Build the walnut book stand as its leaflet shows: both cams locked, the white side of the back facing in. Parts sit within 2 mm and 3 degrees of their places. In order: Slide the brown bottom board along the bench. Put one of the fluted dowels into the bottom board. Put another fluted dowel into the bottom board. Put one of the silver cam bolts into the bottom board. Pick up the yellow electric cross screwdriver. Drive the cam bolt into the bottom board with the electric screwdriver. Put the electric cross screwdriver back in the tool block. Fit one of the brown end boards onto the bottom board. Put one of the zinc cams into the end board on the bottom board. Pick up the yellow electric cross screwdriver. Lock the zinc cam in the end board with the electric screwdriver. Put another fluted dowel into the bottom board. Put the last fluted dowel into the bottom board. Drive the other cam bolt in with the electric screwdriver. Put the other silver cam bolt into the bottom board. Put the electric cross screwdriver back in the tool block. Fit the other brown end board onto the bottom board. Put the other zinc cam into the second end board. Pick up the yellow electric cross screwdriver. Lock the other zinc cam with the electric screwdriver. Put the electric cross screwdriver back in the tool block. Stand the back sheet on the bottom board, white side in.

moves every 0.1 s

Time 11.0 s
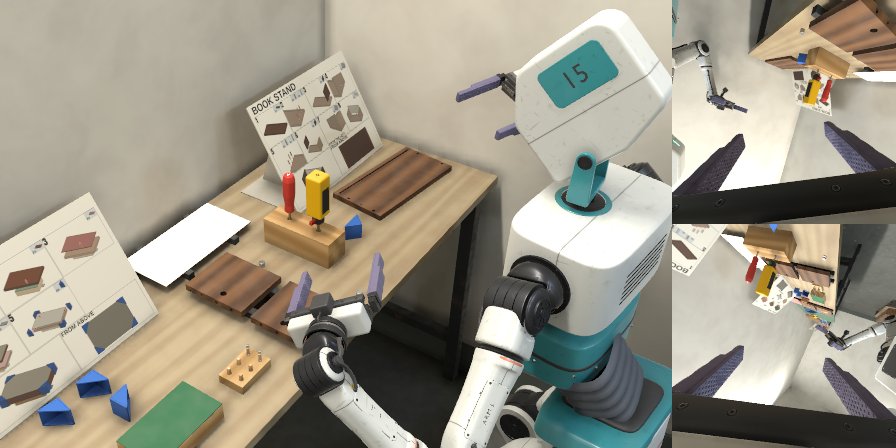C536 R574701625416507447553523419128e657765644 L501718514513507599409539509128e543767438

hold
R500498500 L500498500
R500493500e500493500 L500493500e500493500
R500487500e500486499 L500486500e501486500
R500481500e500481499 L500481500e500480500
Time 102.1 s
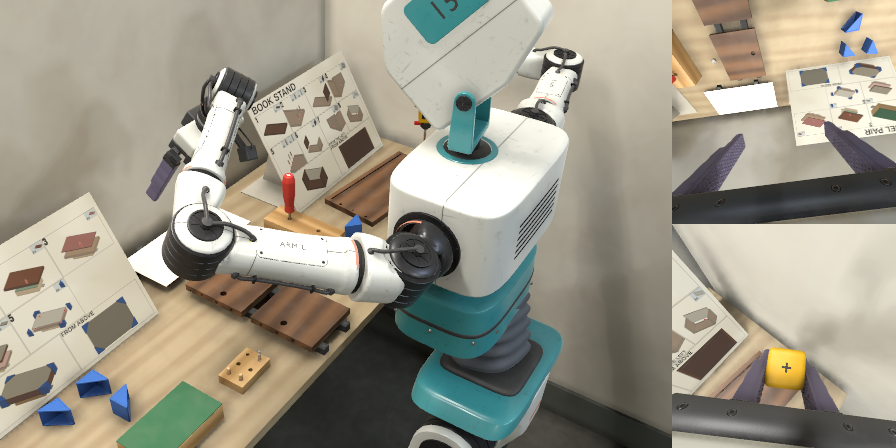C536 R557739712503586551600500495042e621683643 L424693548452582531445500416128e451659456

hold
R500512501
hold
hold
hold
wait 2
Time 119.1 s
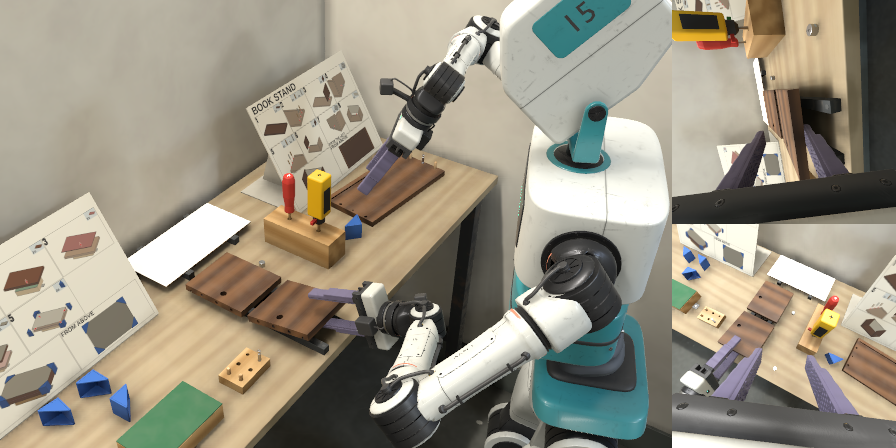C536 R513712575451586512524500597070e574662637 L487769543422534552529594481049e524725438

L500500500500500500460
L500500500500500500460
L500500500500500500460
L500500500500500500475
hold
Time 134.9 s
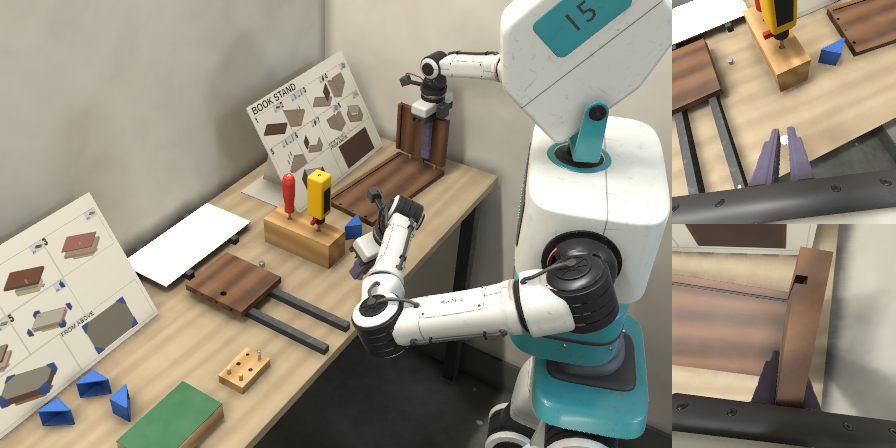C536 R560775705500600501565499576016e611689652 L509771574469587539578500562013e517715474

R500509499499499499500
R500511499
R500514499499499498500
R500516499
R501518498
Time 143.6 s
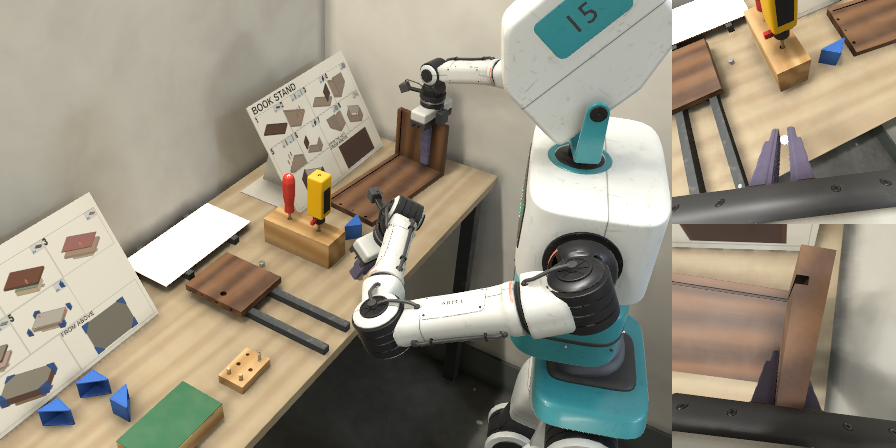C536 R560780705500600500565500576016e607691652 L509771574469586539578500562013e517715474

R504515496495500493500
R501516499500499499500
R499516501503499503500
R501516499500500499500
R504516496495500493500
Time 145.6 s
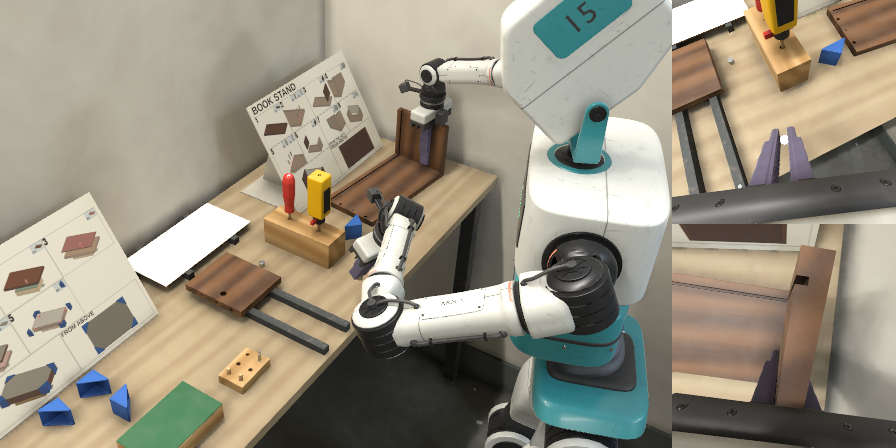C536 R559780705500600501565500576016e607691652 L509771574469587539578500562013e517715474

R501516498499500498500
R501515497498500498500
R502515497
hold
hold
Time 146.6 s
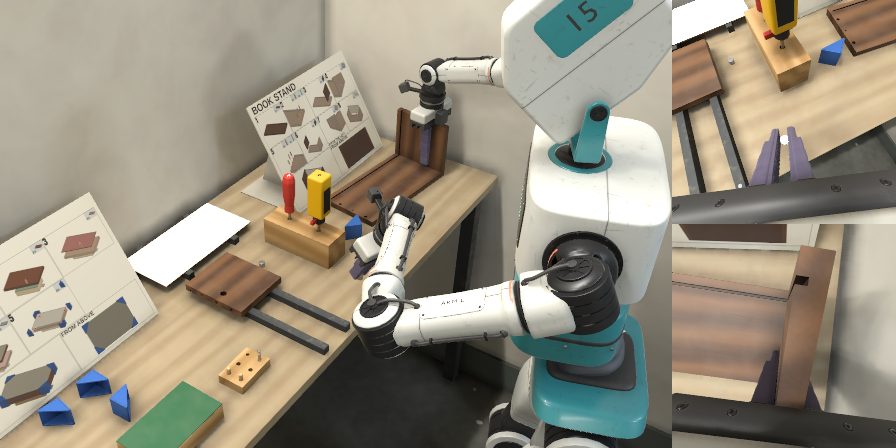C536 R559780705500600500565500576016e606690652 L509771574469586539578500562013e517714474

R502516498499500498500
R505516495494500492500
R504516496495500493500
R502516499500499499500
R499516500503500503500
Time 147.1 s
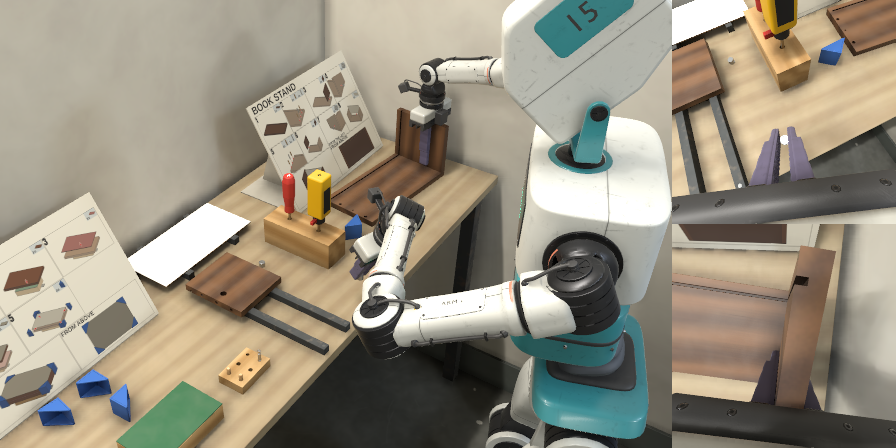C536 R559780705500600500565500576016e606690652 L509771574469587539578500562013e517714474

R501516498501500500500
R504517496496500494500
R506516495494500492500
R503517497498499496500
R500517500503499502500
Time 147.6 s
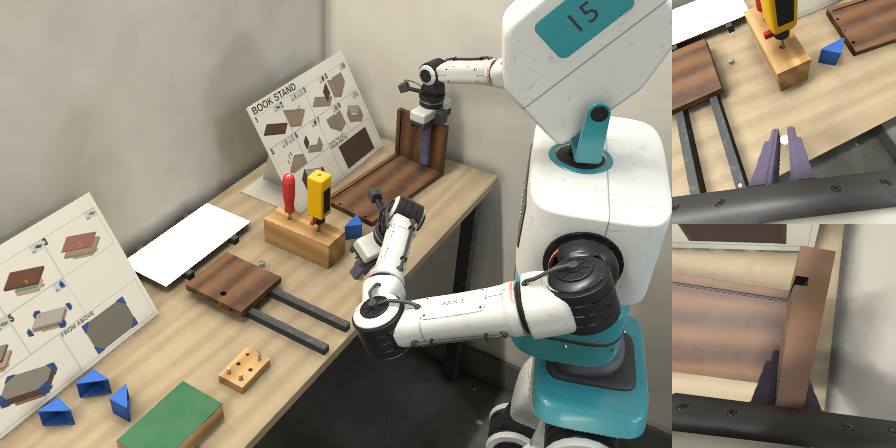C536 R559780705500600500565500576016e606691652 L509771573469586539578500562013e517714474

R499517500503499503500
R501516499500499499500
R502516497499499498500
hold
hold
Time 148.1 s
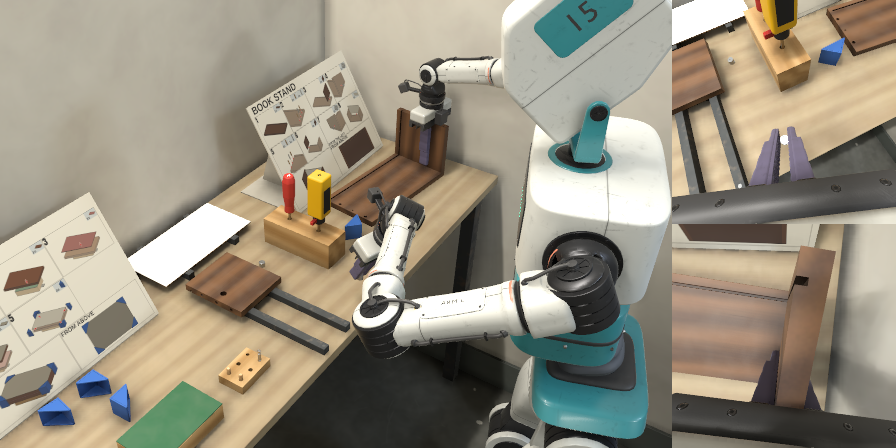C536 R559780705500600500565500576016e606691652 L509771574469587539578500562013e517714474

hold
R501507499500500499500
R499501500500500500511
R499499500
R499499500501500500500
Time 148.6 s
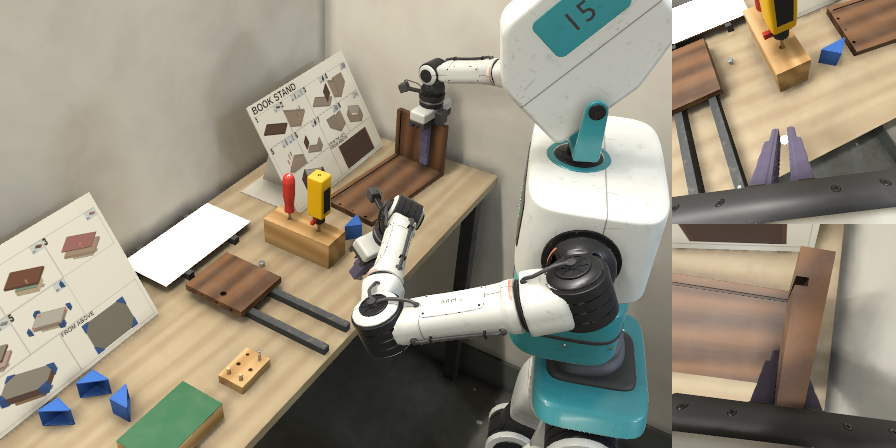C536 R559780705500600500565500576026e607690652 L509771574469587539578500562013e517715474

hold
R501499501
R501490501
R500480500
R500475500
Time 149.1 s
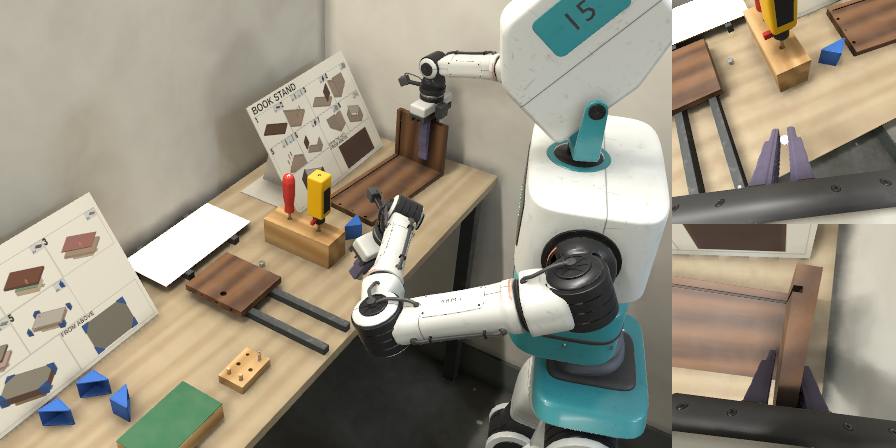C536 R559774706500600501565499576027e609688652 L509771574469587539578500562013e517714474

R499476499
R500486500499500499500
hold
hold
R500501500500500500473
hold
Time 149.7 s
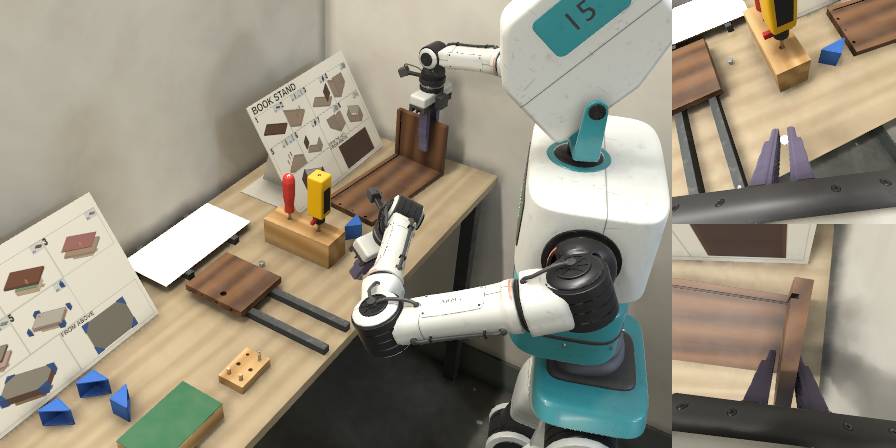C536 R559769706500600500565500576027e610687652 L509771574469587539578500562013e517714474

R500500500
hold
hold
hold
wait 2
R500493500 L514500496
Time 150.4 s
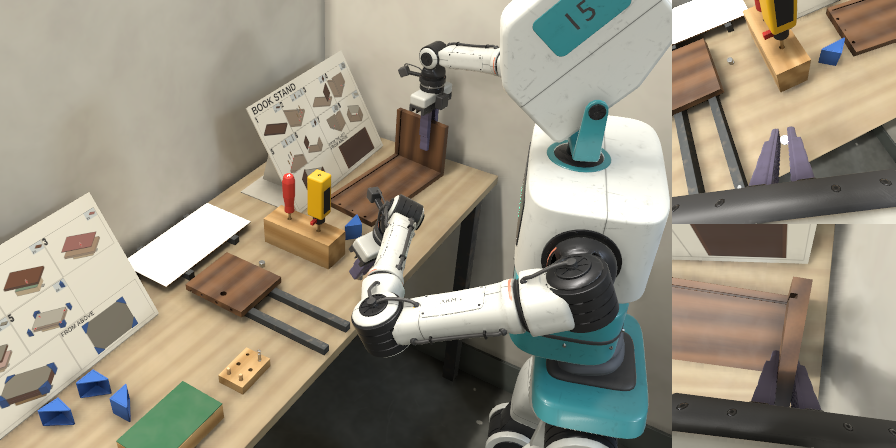C536 R559769706500600500565500576016e610687652 L509771574469587539578500562013e517714474

R500485500 L528500492
R500476500e504490500 L534500491e501504499
R498471498 L531500491e502505502
R497465497 L519500494e502504502
R498464496498499503500
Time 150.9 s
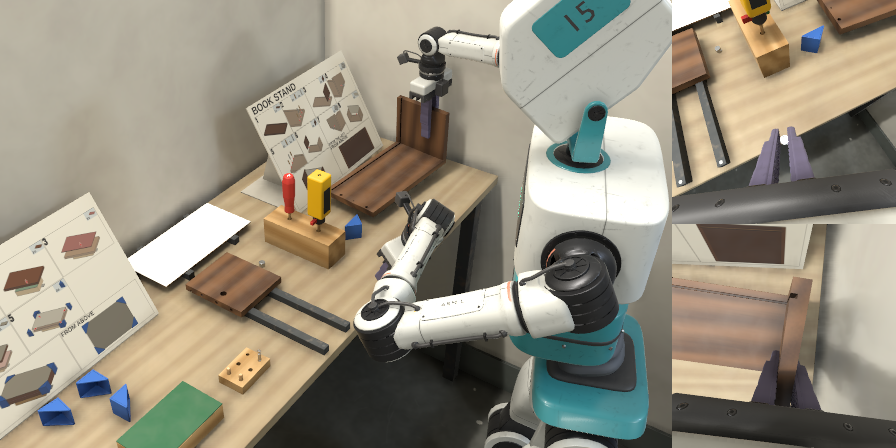C536 R559757706503600502564497576016e611683653 L524771570468586539578500562013e518717474

R495462490498498503500 L501500500
R493462484498497502500
R490460480498497502500
R490461479498496503500
R490461479498496503500
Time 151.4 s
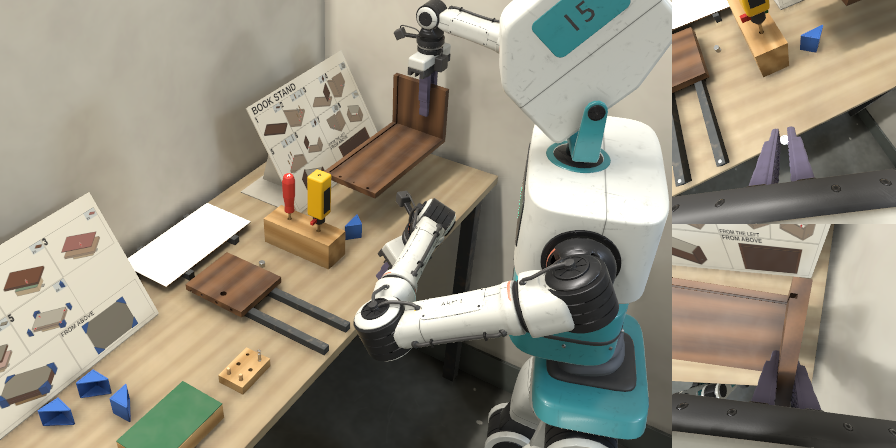C536 R555737698502600502560497580016e614679653 L524771571469587539578500562013e518717474

R491462479498496502500
R490461478498496502500
R490461478498495502500
R490461478498495502500e495488498
R490463478498496502500e496487497
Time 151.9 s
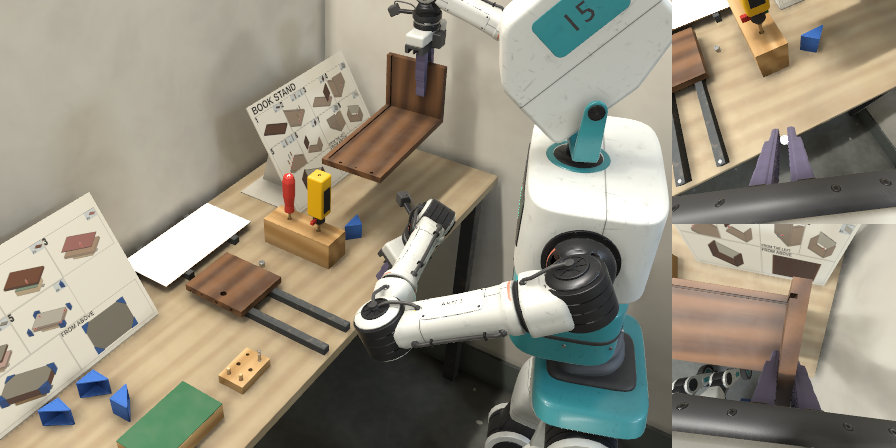C536 R551717687502600502552497585016e612674652 L524771571469587539578500562013e518717474

R489464476498496502500
R488466473498495502500
R486471469498493502500e495483496
R485478465498493502500e497482496
R484487463498492502500e497489497
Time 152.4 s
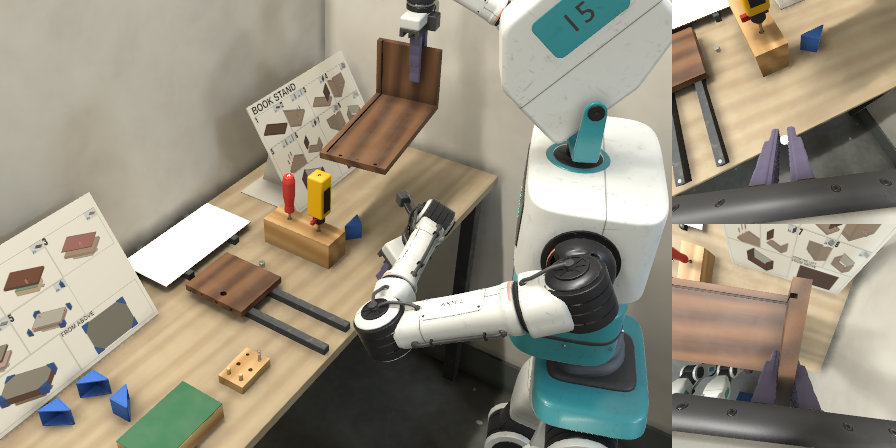C536 R544701671502600503543497590016e608666650 L524771570469587539578500562013e518717474

R482497461497492502500e496494498
R483504462497492501500
R483508462497492501500
R483511462497491501500
R484510464497492501500
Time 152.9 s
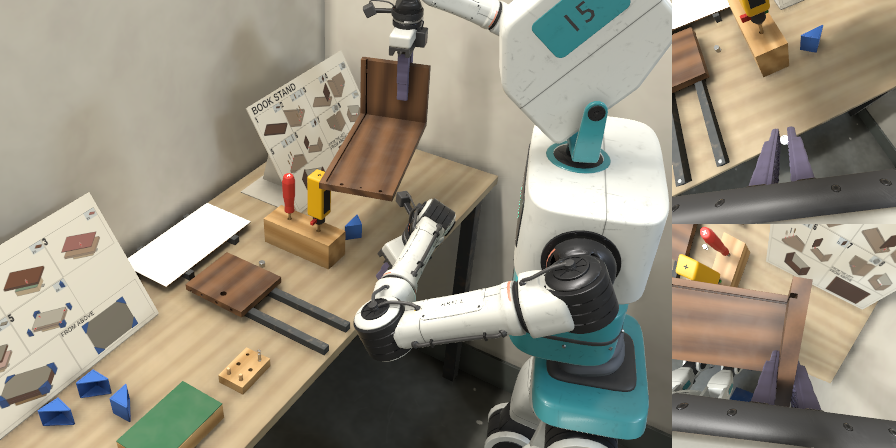C536 R535705651502600503528497596016e604664649 L524771570469587539578500562013e518717474

R490505477
R497500491497499502500
hold
hold
B500500499
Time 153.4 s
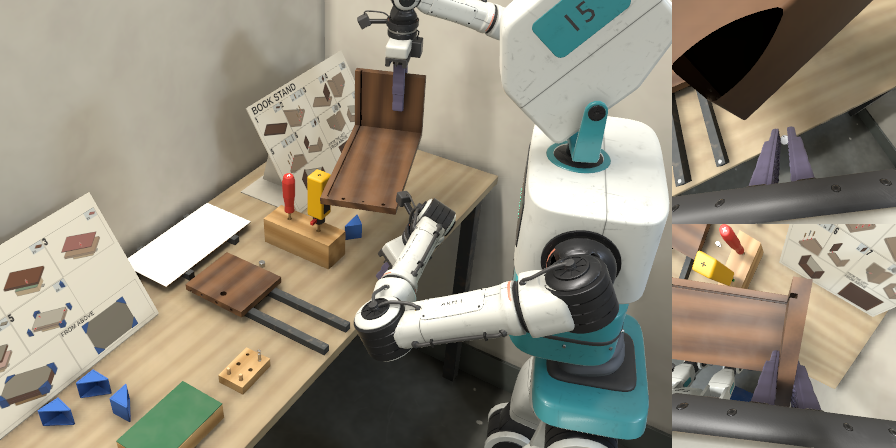C536 R533707645501600502524498597016e602665649 L524771571469587539578500562013e518717474

R500497499497500502500 B501500493
B502500480
B503500465
R501498501497500501500 L501500501 B504500451
B505500441
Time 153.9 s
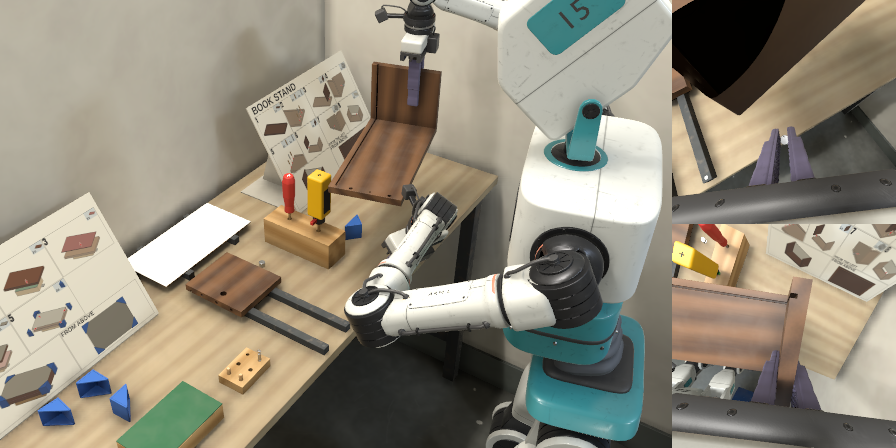C536 R545706653501600501534498594016e615665650 L529771579473587542584500554013e514717484

R501498499497500502500 B506500434
R501497499 B506499430
B506499428
B506500430
B505500436
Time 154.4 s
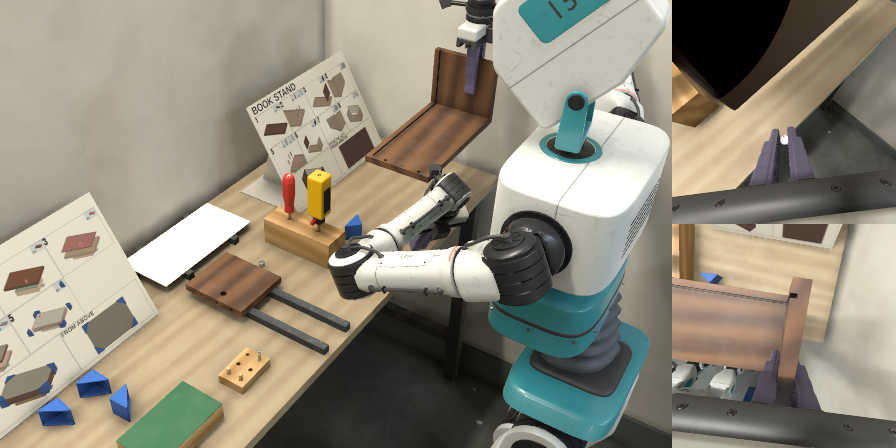C536 R581707668500600501557499582016e648665646 L546771601485587547595500530013e506717513

B505500444
B504500455
R498498498497500502500 B503500468
B501500482
R498497498
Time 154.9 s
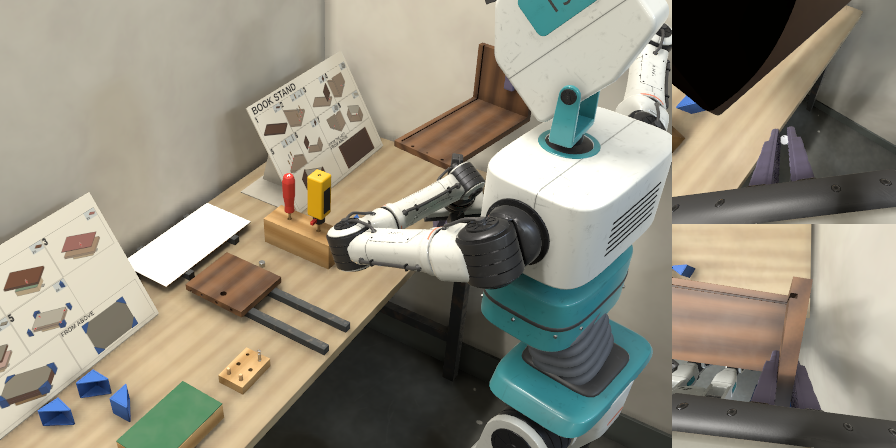C536 R603707671500600499569500572016e666665640 L558771611492587549599501515013e506717530

R498497499 L499499499
R498497499499500502500
hold
hold
hold
hold
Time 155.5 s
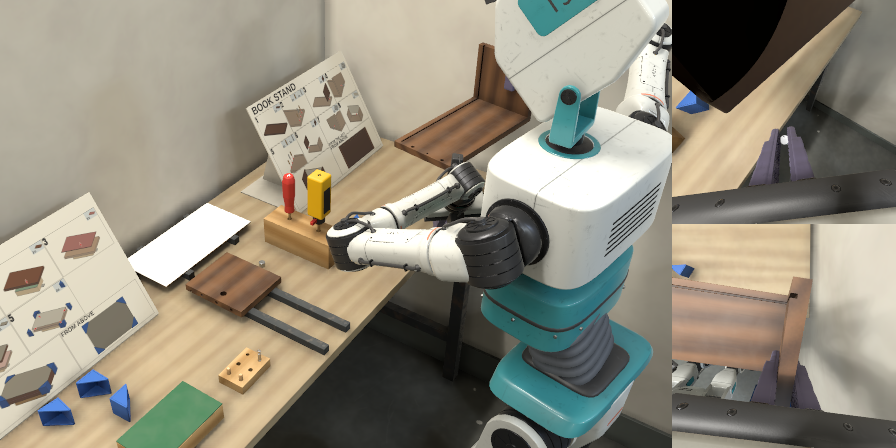C536 R603706671501600500569500572016e665665640 L558771610492587549599500515013e505717529

R488501489498513502500
R477505478499526502500
R471506473499530502500
R471506473498529502500 L499499500500502502500
R472506475497529503500 L498493505501515511500
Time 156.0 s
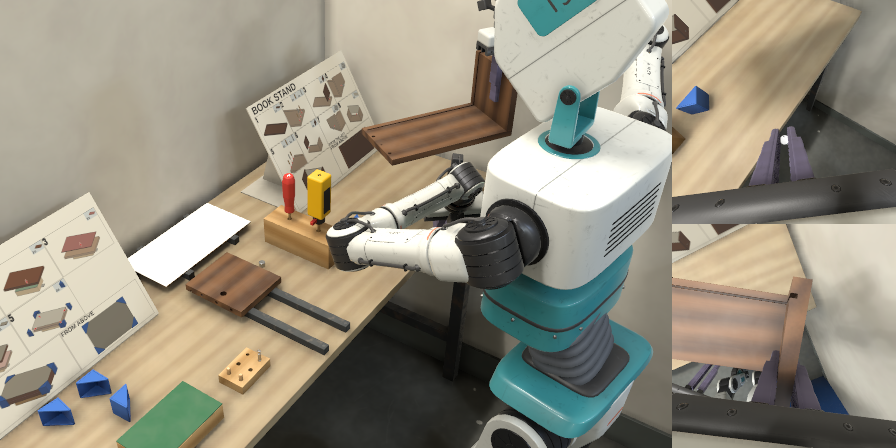C536 R592710661501600500593499536016e661664641 L558771610492587549599501514013e505717529

R471506476498529503500e483492502 L496487510502528520500
R470506478499529503500e481491502 L495484512502533525500
R469505481499529503500e479492502 L494484512501533527500
R469506484499529503500 L494484512500533528500
R468506489500529503500 L494484512500532528500
